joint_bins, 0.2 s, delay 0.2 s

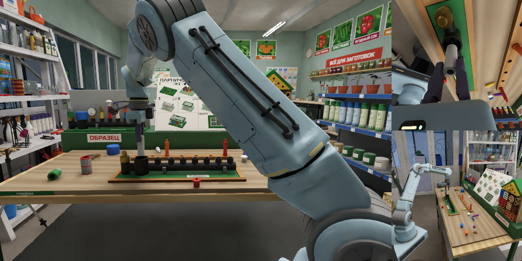R joints -22 39 -45 79 2 87 86, 626 -35 146, 0 0 -100, 70 -71 0, 20. Torso joints 449. Base. Camera 42 324 288, 67 -72 -18, -73 -69 0

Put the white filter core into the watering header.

128 128 128 130 129 126 128 34 128 128 128 128
